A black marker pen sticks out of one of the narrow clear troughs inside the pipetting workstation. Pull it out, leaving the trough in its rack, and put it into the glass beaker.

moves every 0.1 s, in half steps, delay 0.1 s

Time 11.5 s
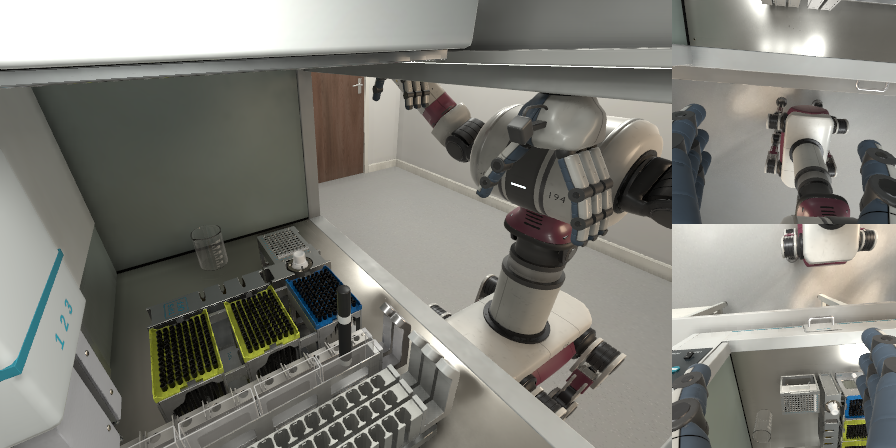C530 R536526449500600500551500414126t500425645i523574647m500574647r477574647e541506519 L569550351500600500449500586126t500576645i523426647m500426647r477426647e639508316

hold
Ri500503499r500503499
Ri500511495r500511495
Ri500517491r500517491
Ri500519489r500519489
Ri500517489r500517489
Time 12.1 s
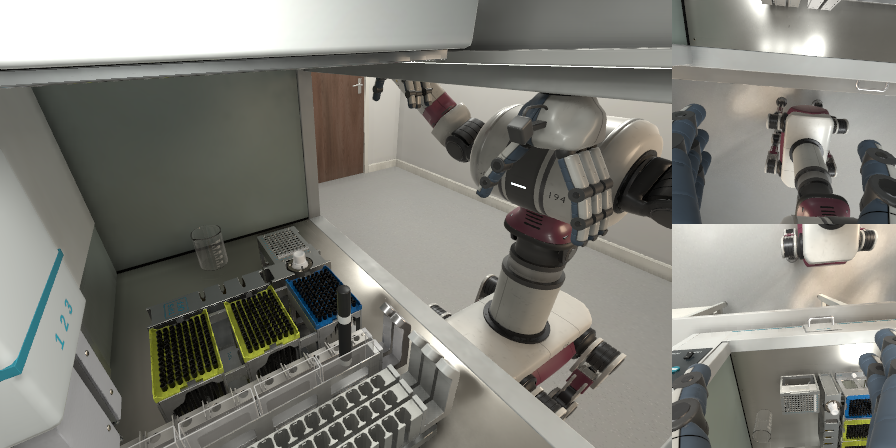C530 R536526449500600500551500414126t500425645i523585641m500574647r477585641e541506519 L569550351500600500449500586126t500576645i523426647m500426647r477426647e639508316

Ri500512491r500512491
Ri500509493r500509493
hold
Rt500501500m500499500
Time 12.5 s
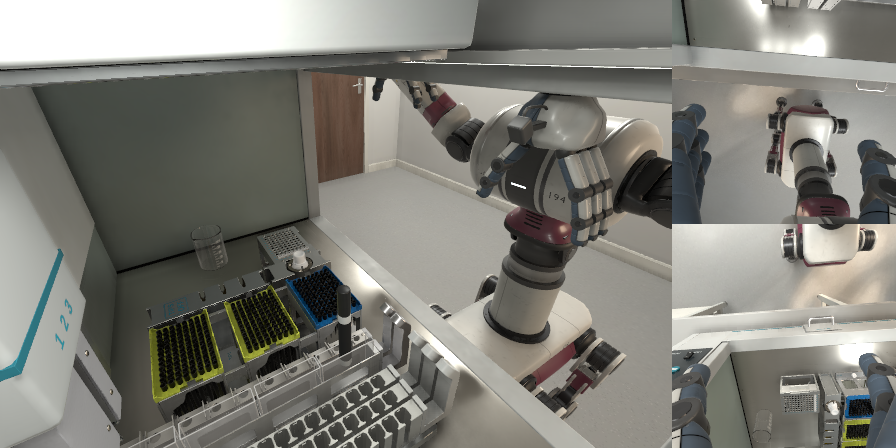C530 R536526449500600500551500414126t500424645i523601630m500574647r477601630e541506519 L569550351500600500449500586126t500576645i523426647m500426647r477426647e639508316

R501508503497506503500t500509500m500491500 L511500498
R502518505493518508500t500512500m500488500e497516520 L532502492
R504530506485532512500t500511500m500489500e494530534 L551504482
R503542503479544516500t500509499m500490499e493540542 L565508468
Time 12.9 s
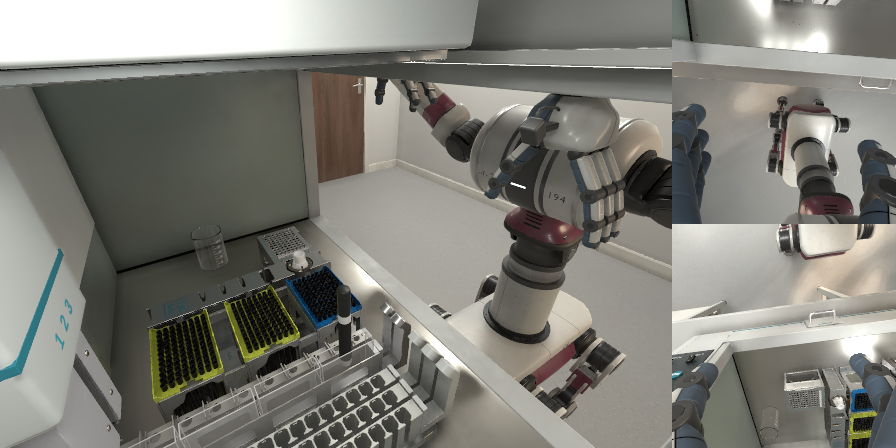C530 R536529450495600497543499410113t500433646i523603629m500564647r477603629e541507521 L574551350500600500449500586126t500576645i523426647m500426647r477426647e642508315

R500550500475550517500t500508499m500489499e487550542 L569512456
R498552493471554515500t500507500m500489500e479556535 L567514449
R496548486466554513500t500506500m500488500e477556524 L562516444
R495546479464554511500t500507500m500487500e475554517 L559518442
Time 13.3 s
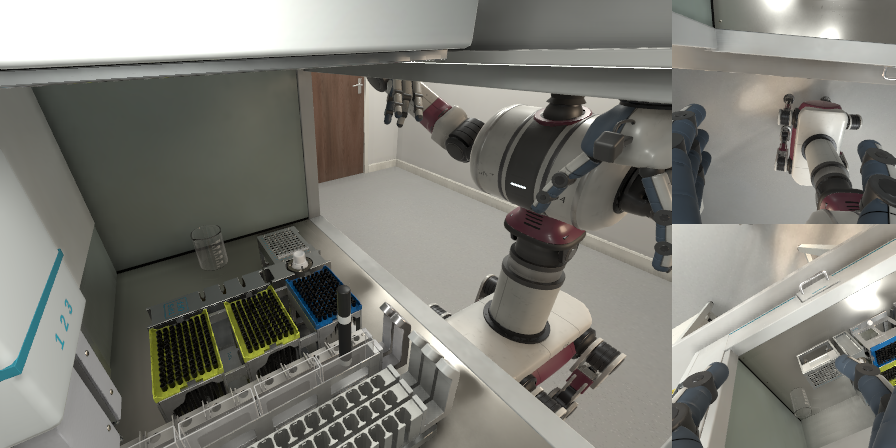C530 R535540448479596482507483402092t500442645i523603629m500551647r477603629e538517529 L588553340499600500449500586126t500576645i523426647m500426647r477426647e656515308

R491544471463554508500t500508500m500488500e476546508 L555520441
R489542466460554505500t500509500m500489500e488532511 L549522441
R487538459459552502500t500509500m500495500e495516507 L541520451
R483534452458550500500t500509500m500495500e494508500 L528516463
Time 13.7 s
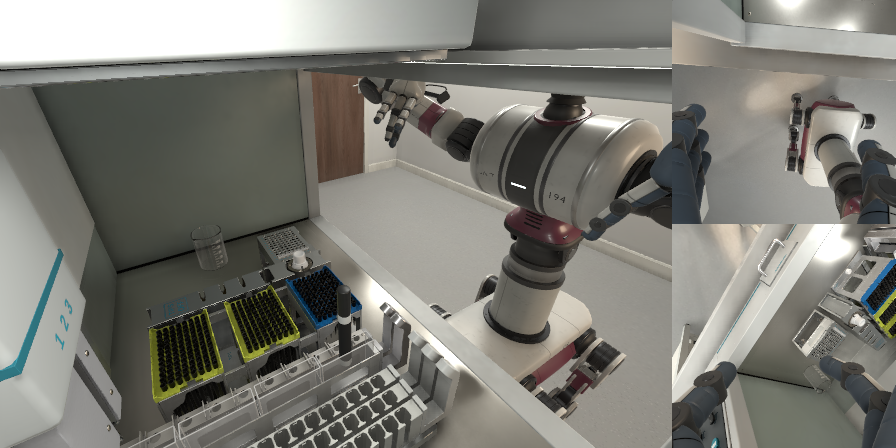C530 R533549442463587467471455415071t500449645i523603629m500538647r477603629e534527532 L600558328499600500449499586126t500576645i523426647m500426647r477426647e669525303

R480532442455548497500t500509500e490502486 L514512478
R478530435453546496500t500509500m500498500 L505506491
R477526428451546493500t500505500
R475524421450544491500t500507499i500498501m500486497r500498501
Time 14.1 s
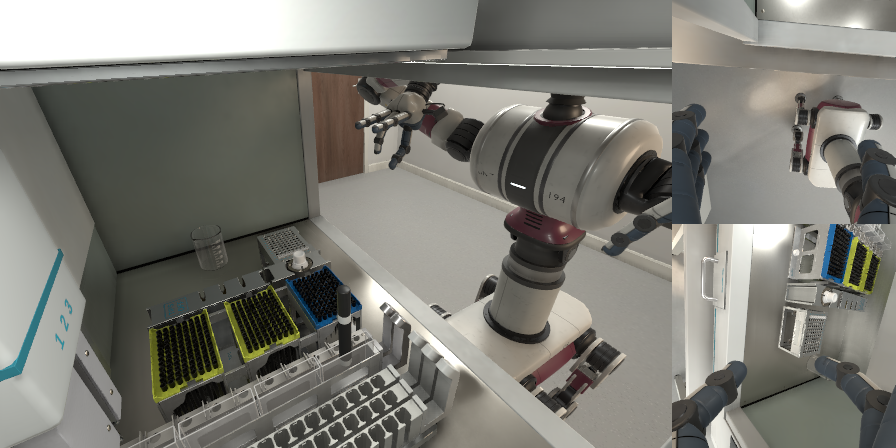C530 R528555428451574455445433450058t500459645i523603629m500535647r477603629e531527529 L603560324500600500449500586126t500576645i523426647m500426647r477426647e674530302

R474522412449542488500t500503500i500499500m500499500r500499500
R472518405449540488500t500508499i500499500m500490499r500499500e463488419
R470514398448538486500t500502500i500502499m500507501r500502499e459498407
R469510391447536483500e462502397
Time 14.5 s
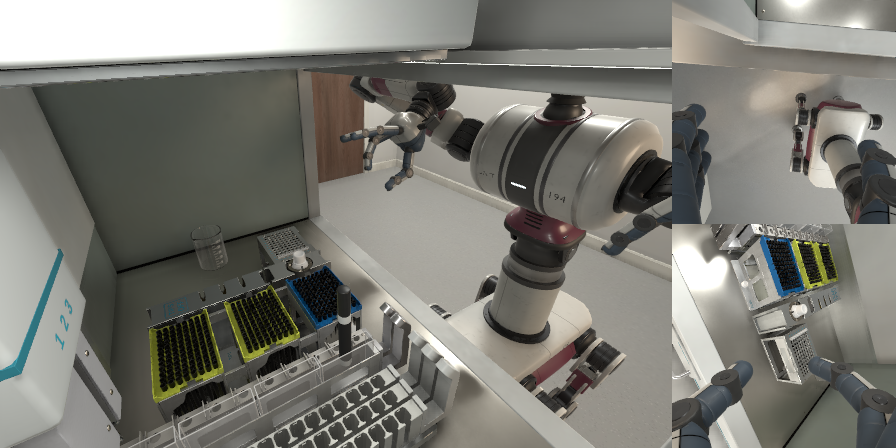C530 R523559409441561446430429496046t500464645i523601630m500528646r477601630e525523515 L603559324500600500449500586126t500576645i523426647m500426647r477426647e674530302

R469506383445534481500e465508388 Le500500500
R471502377445532481500e472516382
R474500376448530479500e476526381
R476496375449528477500
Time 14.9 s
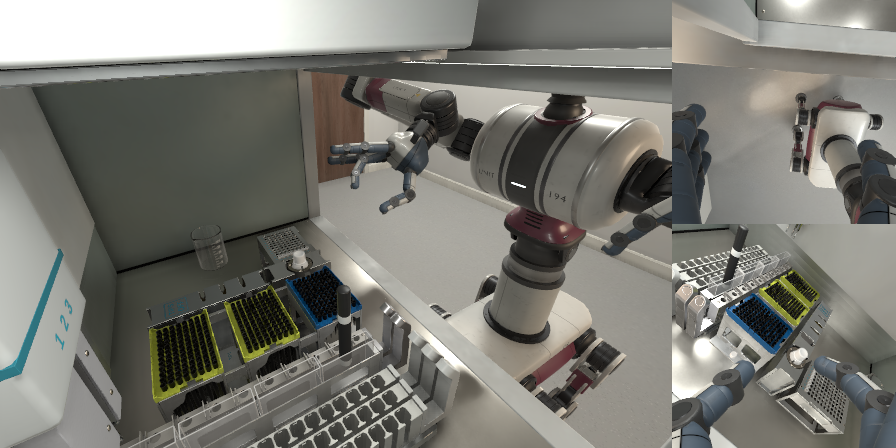C530 R517560383435547440425447539052t500465645i523603629m500534646r477603629e518525492 L603559324500600500449500586126t500576645i523426647m500426647r477426647e674530302

R482494372450526478500
R487488370453524477500
R497482378457520478500
R507480386463516478500e514550395
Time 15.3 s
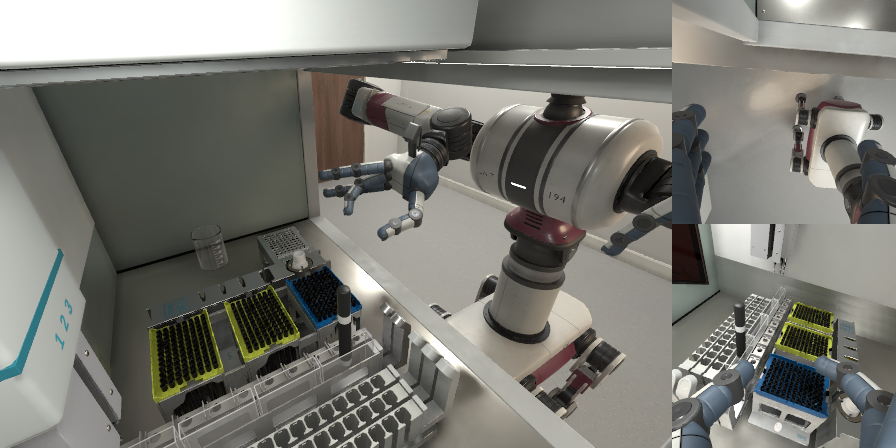C530 R514558356432538437428480566052t500465645i523603629m500534646r477603629e517531467 L603559324500600500449500586126t500576645i523426647m500426647r477426647e674530302

R511486408474512484500e513562409
R512490436484508490500e513548433
R510492465491504495500e512522460
R505498487e505508487
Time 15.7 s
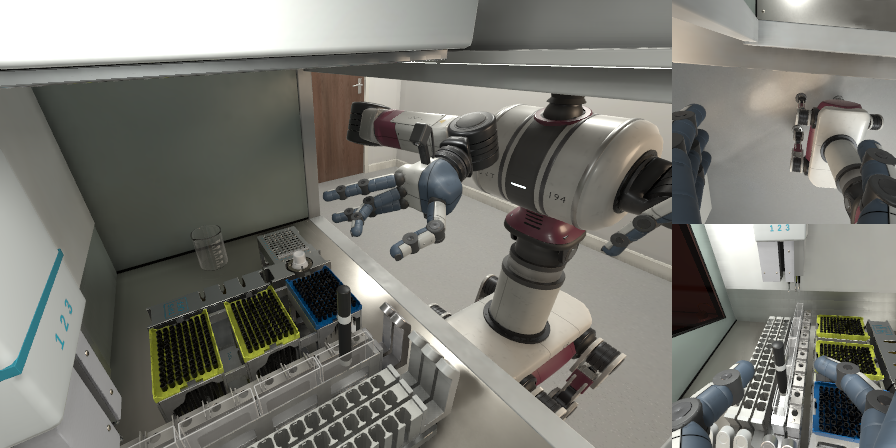C530 R516555339431535437432499573052t500465645i523603629m500534646r477603629e520541448 L602560324500600500449500586126t500576645i523426647m500426647r477426647e674530302

Re501502498
hold
hold
hold
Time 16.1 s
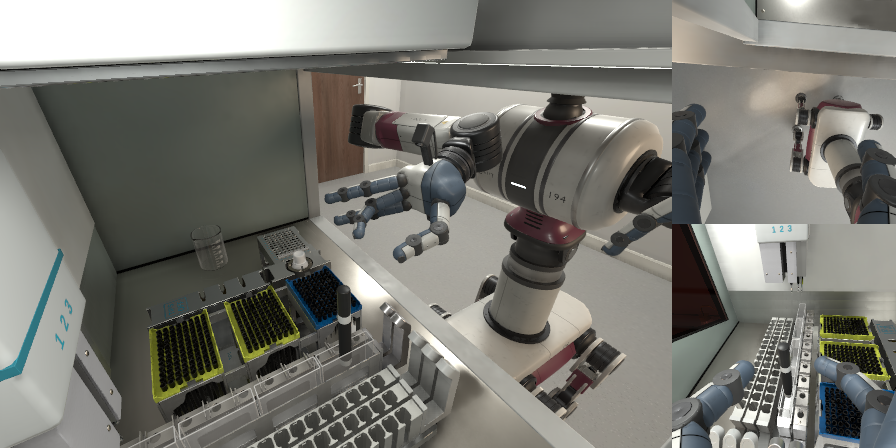C530 R516555338431535436432500574052t500465645i523603629m500534646r477603629e520542446 L603560324500600500449500586126t500576645i523426647m500426647r477426647e674530302

R500502500 L500502500
R496520499e491520495 L495518496501500498500e504494508
R493544495503500499500e479544486 L493538495e499514502
R491554495e471558481 L493546495501500498500e488552485
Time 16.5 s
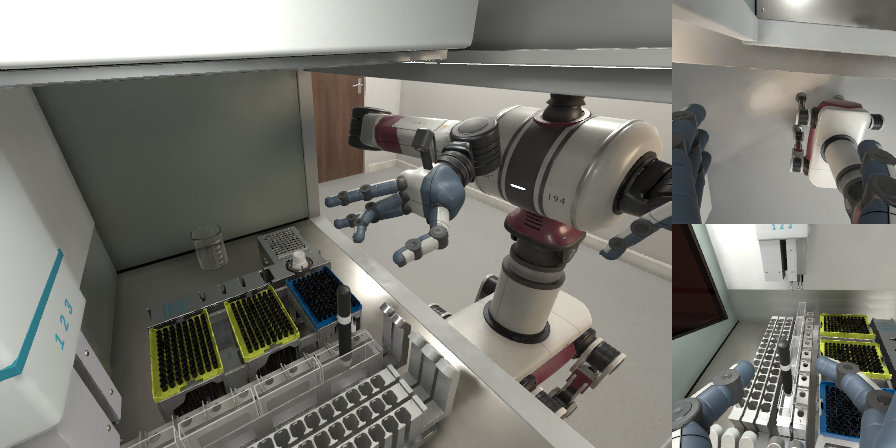C530 R516558338431535436432500573052t500465645i523603629m500534646r477603629e520544445 L602562323501600500449500586126t500576645i523426647m500426647r477426647e674529302

R497542497e471556481 L497542497e479572476
R506520502497500501500e478540486 L506526502e485562478
R511494506497500503500e490514492 L510504508499500504500e495534490
R509488505
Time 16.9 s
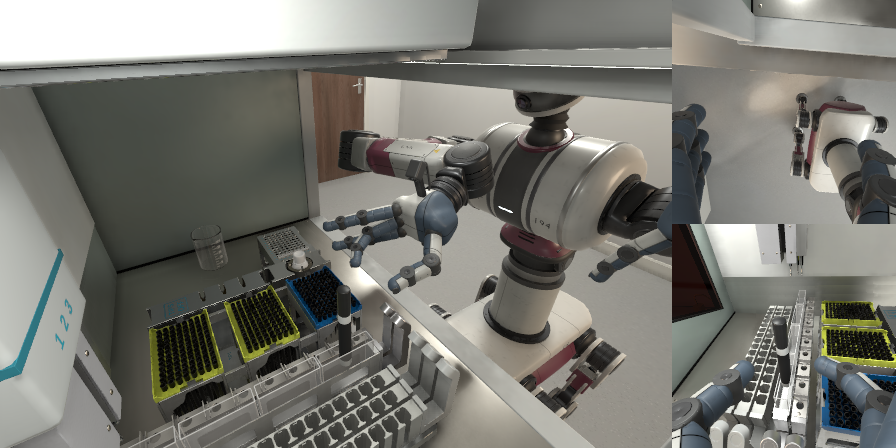C530 R516566337431535436432500573052t500465645i523603629m500534646r477603629e514555442 L602570323501600500449500586126t500576645i523426647m500426647r477426647e671542298

L504498501
R498504499
hold
R498502499t500502500m500498500
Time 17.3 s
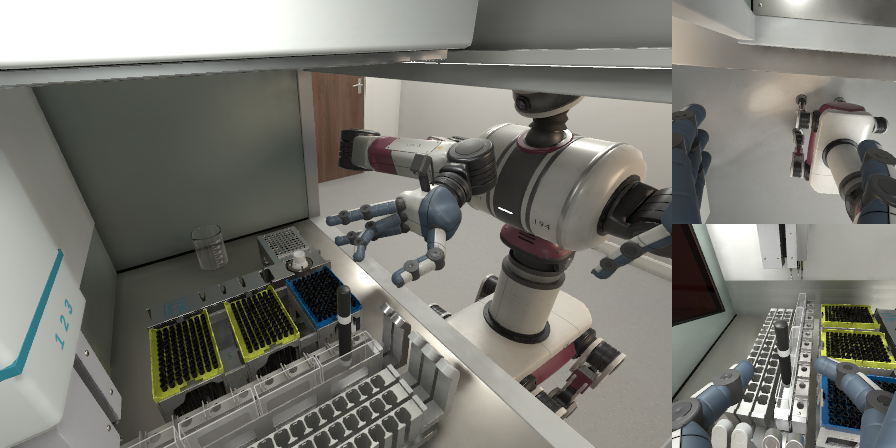C530 R516564338431534436432500573052t500465645i523603629m500534646r477603629e514555441 L603569323500600500449500586126t500576645i523426647m500426647r477426647e671543298

R493500491500502500500t500511500m500489500
R482502479501506498500t500506499i500499501m500491499r500499501
R474502472501508498500t500501500i500500499m500499500r500500499
R471502468503508499500t500505500i500500499m500496500r500500499
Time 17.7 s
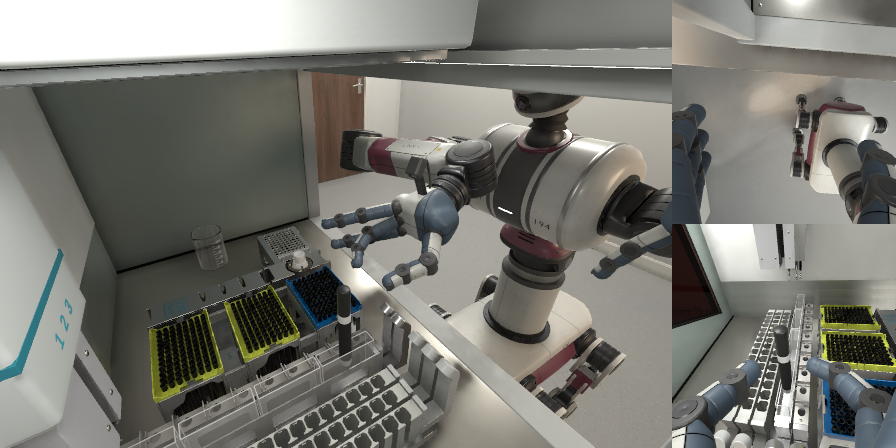C530 R514564335430535438434500575038t500471645i523602629m500527646r477602629e515555440 L603569323500600500449500586126t500576645i523426647m500426647r477426647e671543298

R469504468503510499500t500511497i500498501m500485496r500498501
R468508470501510498500t500501500i500501499m500499500r500501499
R473508475501508498500t500504499i500501500m500495499r500501500
R479508482501506498500t500513497i500499501m500483495r500499501
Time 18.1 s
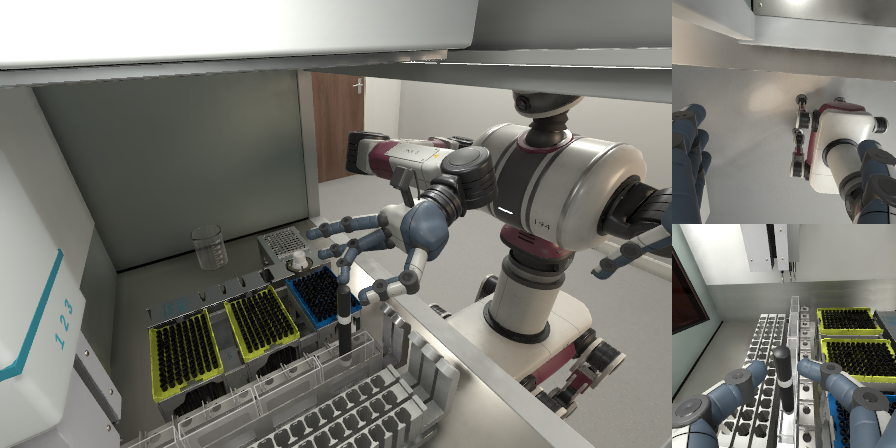C530 R507566328426537444440500580028t500475644i523602629m500521645r477602629e518555434 L603570323500600500449500586126t500576645i523426647m500426647r477426647e671543298

R489504490500504500500t500500501i500500501m500499501r500500501
Rm500505502
Rt500494502i500501499m500512503r500501499
Rm500507502
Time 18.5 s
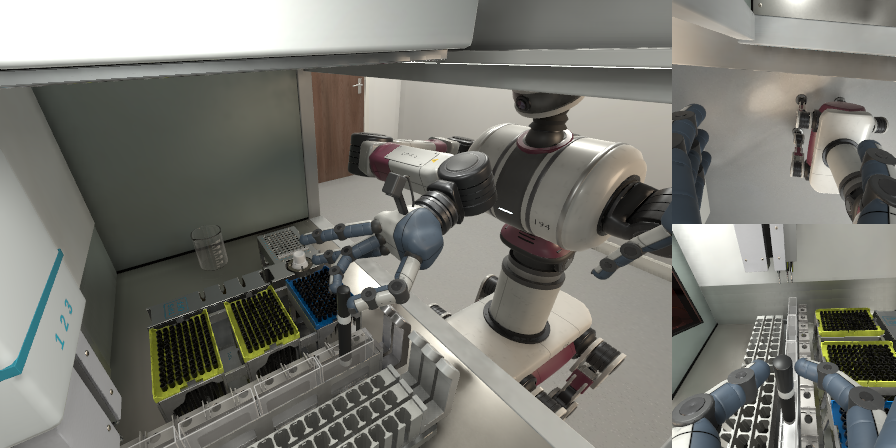C530 R505566327425537446442500581024t500477644i523602629m500519646r477602629e520555432 L603569323500600500449500586126t500576645i523426647m500426647r477426647e671543298

Rt500501501m500499501
Rt500504500m500496500
Rt500505500m500495500
Rt500505500m500494500
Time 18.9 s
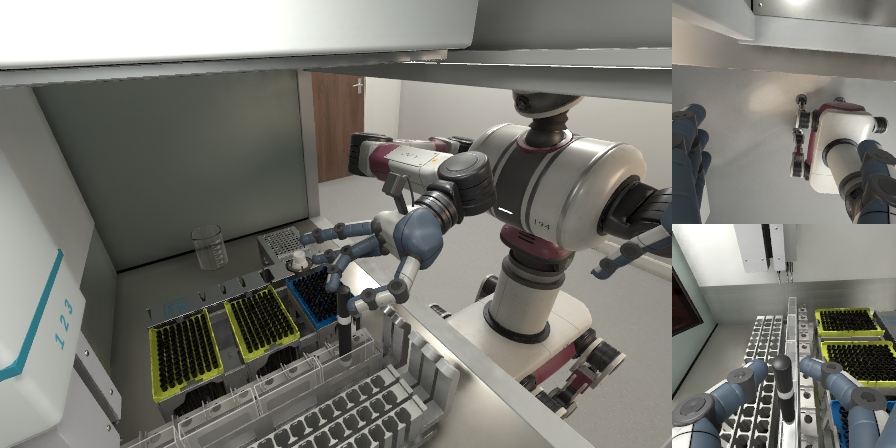C530 R505566327425537446442500581025t500478645i523602629m500520647r477602629e520555432 L603569323500600500449500586126t500576645i523426647m500426647r477426647e671543298

Rt500505500m500495500
Rt500505500m500495500
Rt500505500m500494500
Rt500503500m500497500
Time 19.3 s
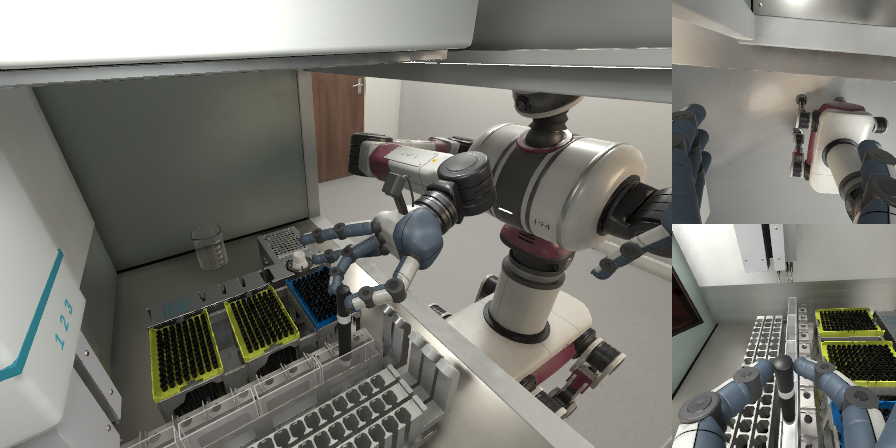C530 R505566327425537446442500581016t500483645i523602629m500515647r477602629e520555432 L603570323500600500449500586126t500576645i523426647m500426647r477426647e671543298

Rt500506498i500499501m500490496r500499501
Rt500513494i500495504m500479490r500495504
Rt500520490i500494505m500470483r500494505
Ri500494505m500472484r500494505
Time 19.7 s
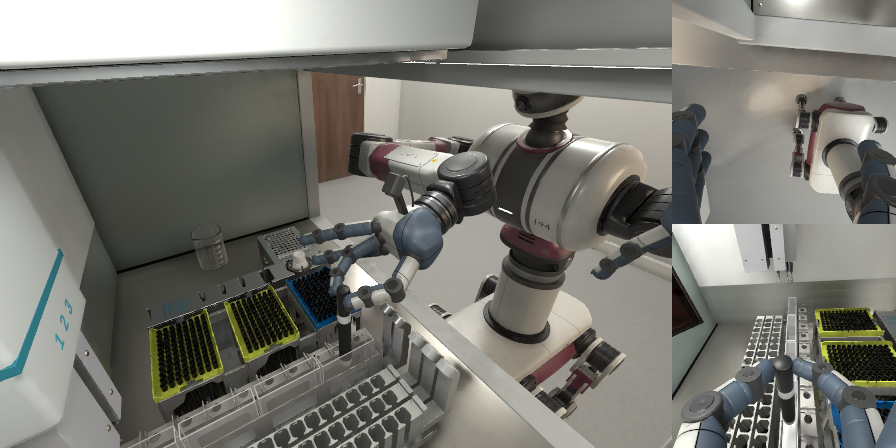C530 R505566327425537446442500581012t500484645i523600631m500513646r477600631e520555432 L603570323500600500449500586126t500576645i523426647m500426647r477426647e671543298

Rt500519491i500494505m500471484r500494505
Ri500493505r500493505
Ri500493505r500493505
Ri500493504r500493504
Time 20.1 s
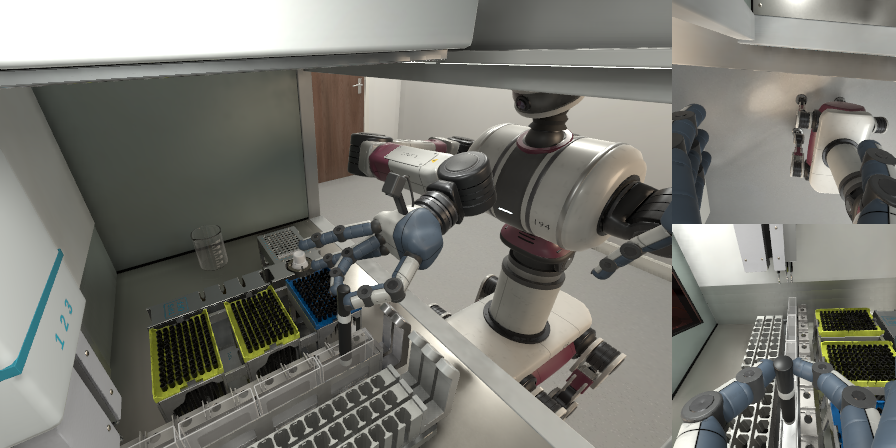C530 R505566327425537446442500581011t500485644i523592637m500513646r477592637e520555432 L603570323500600500449500586126t500576645i523426647m500426647r477426647e671543298

Ri500493504r500493504
Ri500493504r500493504
Ri500493504r500493504
Ri500493504r500493504
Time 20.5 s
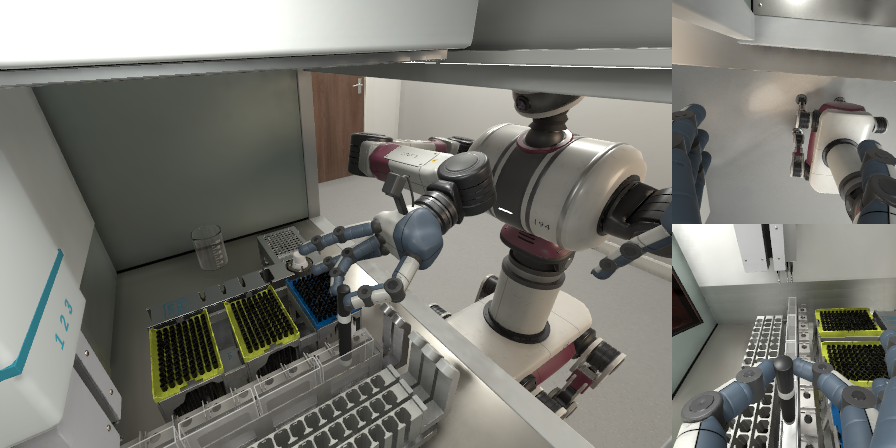C530 R505566327425537446442500581011t500485644i523585642m500513646r477585642e520555432 L603570323500600500449500586126t500576645i523426647m500426647r477426647e671543298

R498500499
R495502496
R492502493
R488502492501500498500
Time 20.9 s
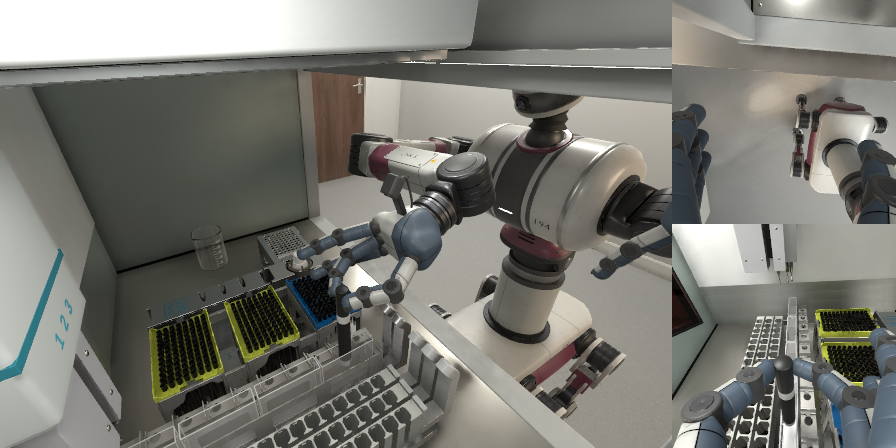C530 R504566326425537446442500581011t500485644i523579645m500513646r477579645e520555431 L603569323500600500449500586126t500576645i523426647m500426647r477426647e671543298

R482504490
R475506487499500497500
R472510484499500496500
R469510480502500494500e506514489
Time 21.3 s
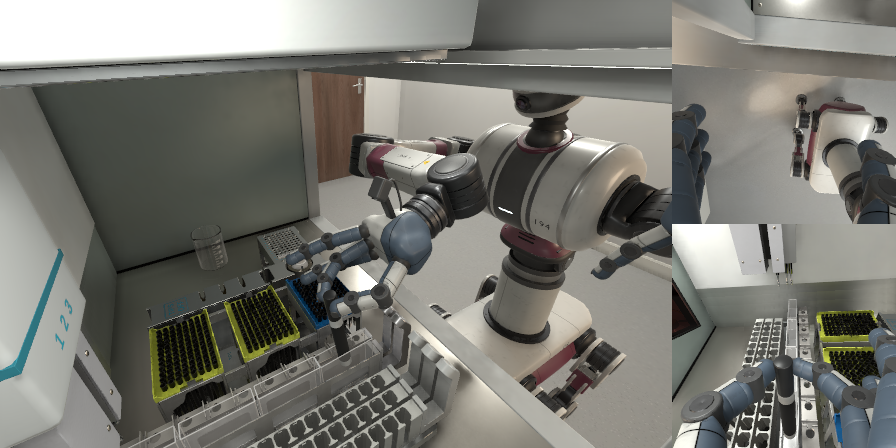C530 R500567324425538446442501581011t500485644i523579645m500513646r477579645e520556431 L603570323500600500449500586126t500576645i523426647m500426647r477426647e671543298

R469512480502500494500
R467516480503500492500
R464520481503502492500
R466522482503502491500
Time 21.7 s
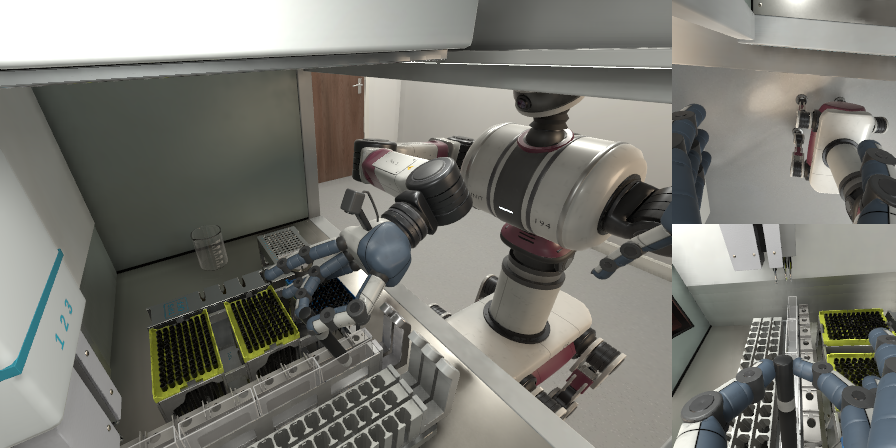C530 R493570320427544447442503582011t500485644i523579645m500513646r477579645e522558428 L603570324500600500449500586126t500576645i523426647m500426647r477426647e671543298

R472522484503500492500
R478520486503500492500
R479520488502500494500
R482520490502500494500
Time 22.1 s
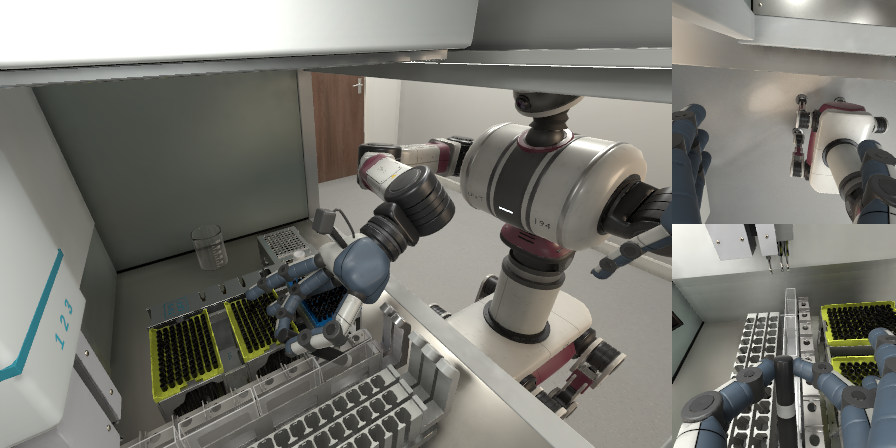C530 R488574316430549449443504582011t500485644i523579645m500513646r477579645e524559425 L603569324500600500449500586126t500576645i523426647m500426647r477426647e671543298

R486518493504502495500
R487514493
R491508495501500498500
hold
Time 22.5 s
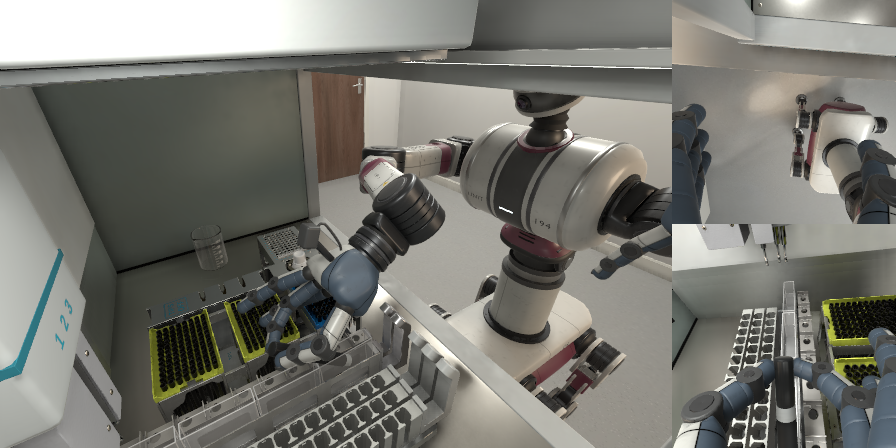C530 R485578314431552450444505583010t500485644i523579645m500513646r477579645e526561422 L603569323500600500449500586126t500576645i523426647m500426647r477426647e671543298

R498502499
hold
Ri500496501m500472485r500496501
Ri500499500r500499500
Ri500488505r500488505
Ri500488504r500488504
Ri500488504r500488504
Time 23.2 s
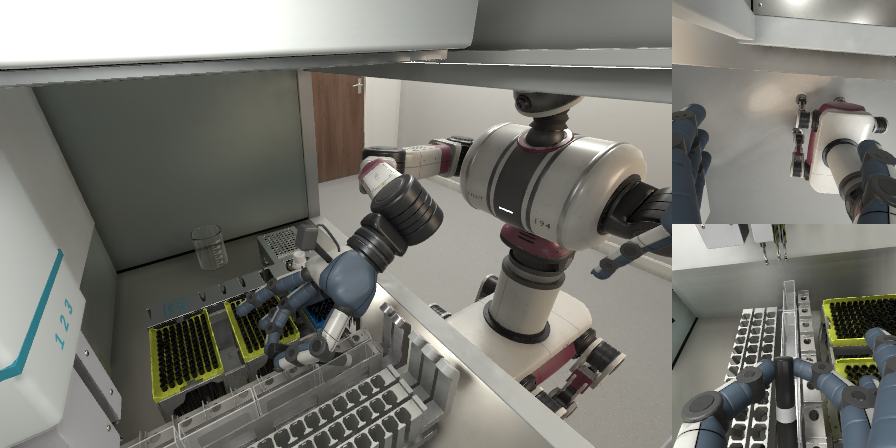C530 R485578314431553450444505583010t500485644i523575646m500513646r477575646e526561422 L603569323500600500449500586126t500576645i523426647m500426647r477426647e671543298

Ri500487503r500487503
Ri500488503r500487503
Ri500490502r500488502
Ri500492501r500491501
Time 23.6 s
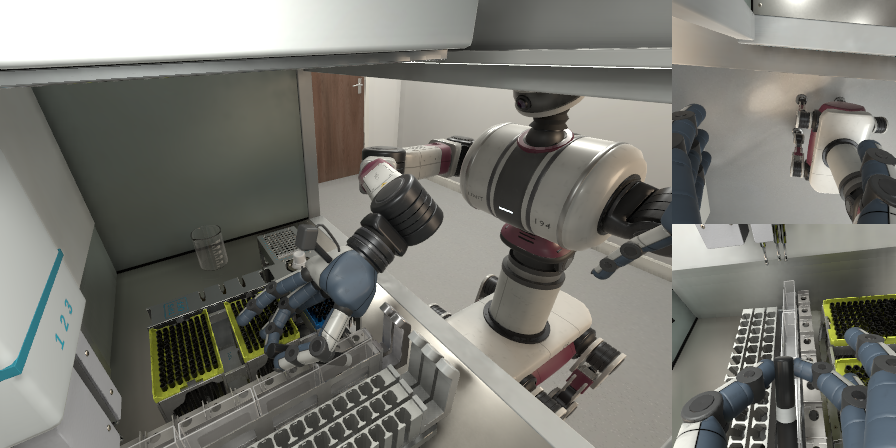C530 R485578314431553450444505583010t500485644i523559651m500513646r477559651e526561422 L603569323500600500449500586126t500576645i523426647m500426647r477426647e671543298

hold
hold
R498502499
R496504499501500498500
hold
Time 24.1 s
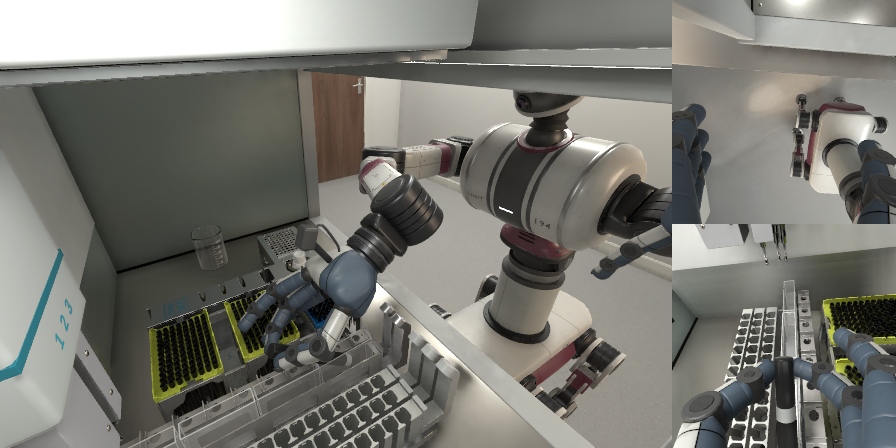C530 R485578314431553450444505583010t500485644i523552652m500513646r477550652e526561422 L603569323500600500449500586126t500576645i523426647m500426647r477426647e671543298

R494504498
R495506496
R495506496501500498500
R494506498
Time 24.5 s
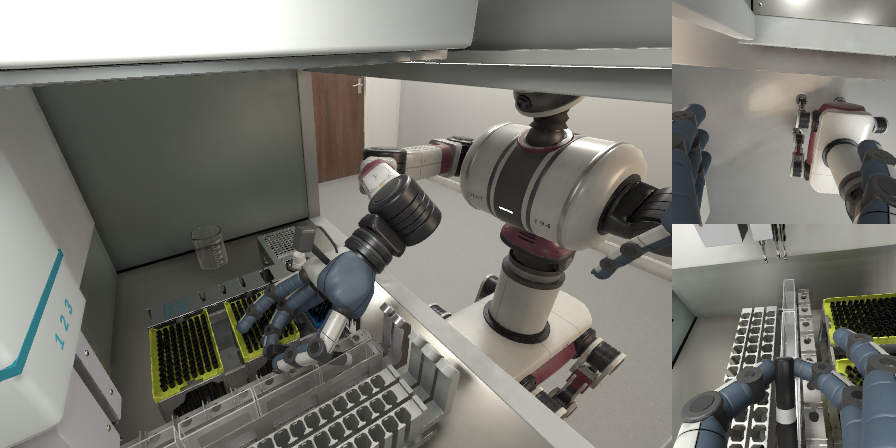C530 R484578314432553450444505583009t500486644i523552652m500513646r477550652e527561422 L603569324500600500449500586126t500576645i523426647m500426647r477426647e671543298

R494506498501502498500
hold
R494504498
R494506498503500499500
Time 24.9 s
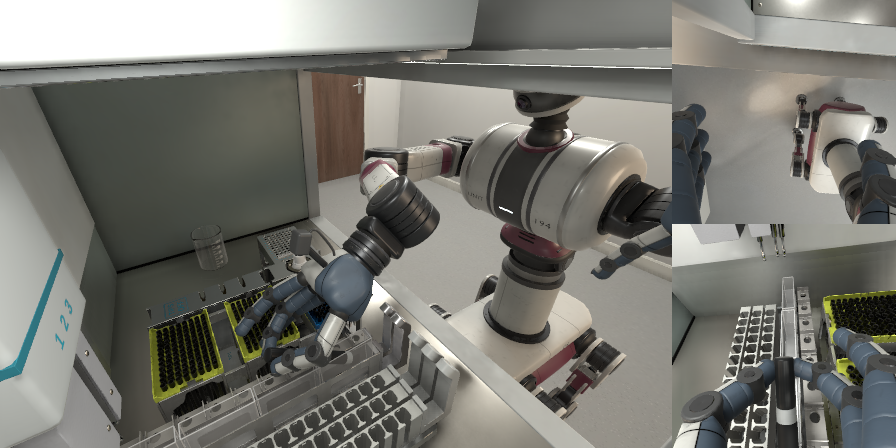C530 R484579314432555451445506583009t500486644i523552652m500513646r477550652e528561421 L603570323500600500449500586126t500576645i523426647m500426647r477426647e671543298

hold
R496504499
R494506498
R495506496501500498500
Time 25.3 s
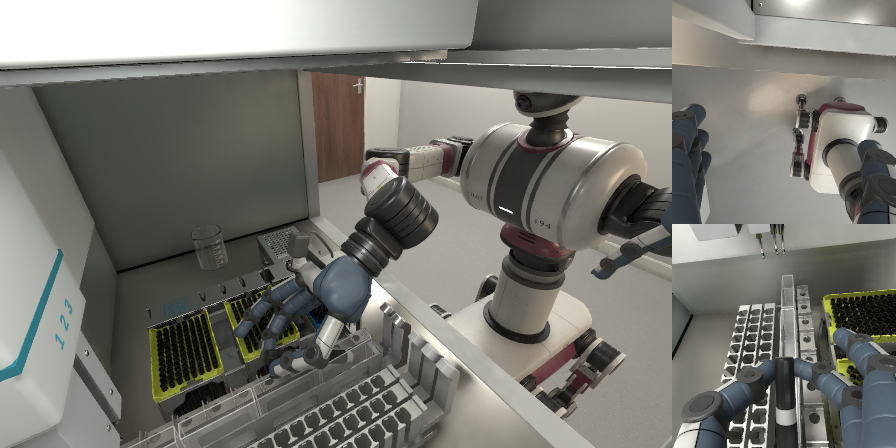C530 R483580314432556452445505583009t500486644i523552652m500513646r477550652e528561420 L603569323500600500449500586126t500576645i523426647m500426647r477426647e671543298

R495506496
R496506499
R494506498
R494506498501500498500
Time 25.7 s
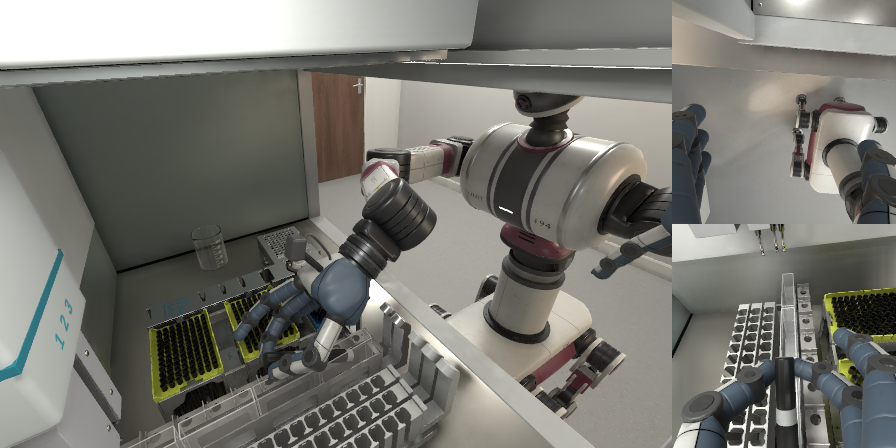C530 R483580313433556452445505583009t500486644i523552652m500513646r477550652e529561419 L603569324500600500449500586126t500576645i523426647m500426647r477426647e671543298

R494506498
R494506498
R496506499500502500500
R496506499
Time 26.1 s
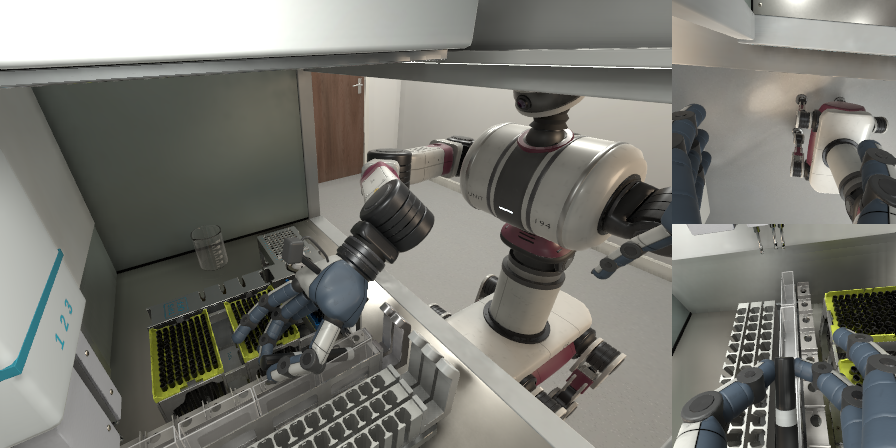C530 R482581313434557452445506583009t500486644i523552652m500513646r477550652e529561419 L603569324500600500449500586126t500576645i523426647m500426647r477426647e671543298

R496504499
hold
hold
Ri500499499r500498499
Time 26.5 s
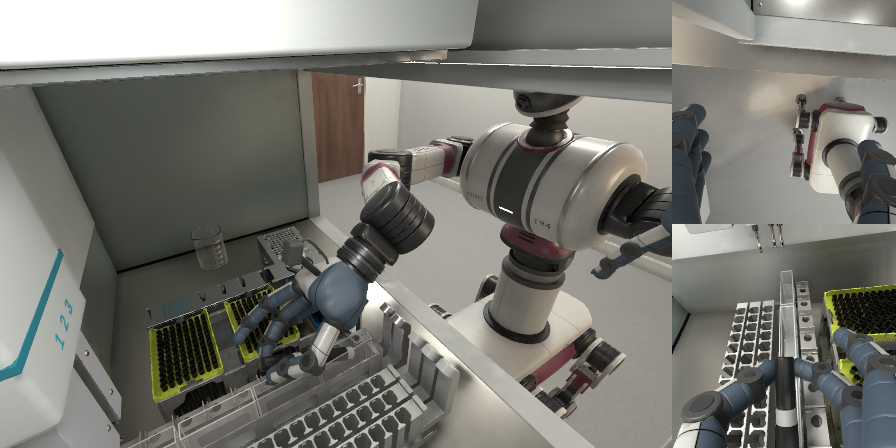C530 R482582313433557452445506584009t500486644i523552652m500513646r477550652e529562419 L603569324500600500449500586126t500576645i523426647m500426647r477426647e671543298

Ri500496500r500491500
Ri500496500r500491500
Ri500495500r500491500
Rr500493499
Ri500497499r500495499
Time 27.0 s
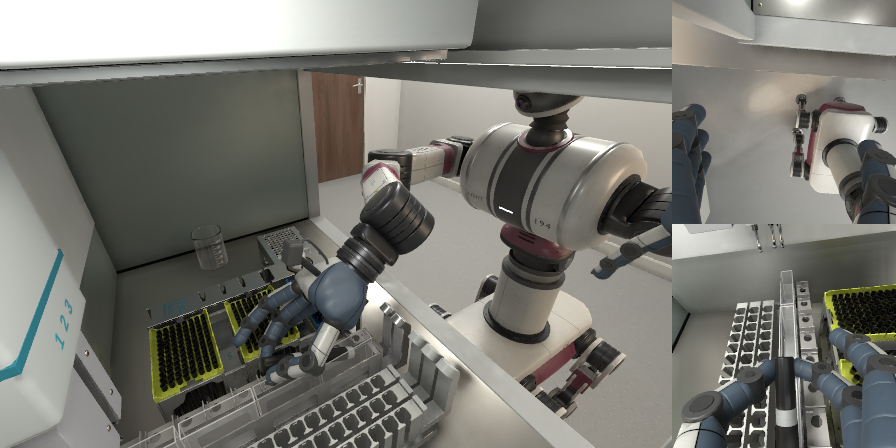C530 R482582313433557452445506584009t500486644i523548652m500513646r477542652e529562419 L603569324500600500449500586126t500576645i523426647m500426647r477426647e671543298

Ri500497499r500495499
hold
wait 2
R496504499501500498500
R496506499
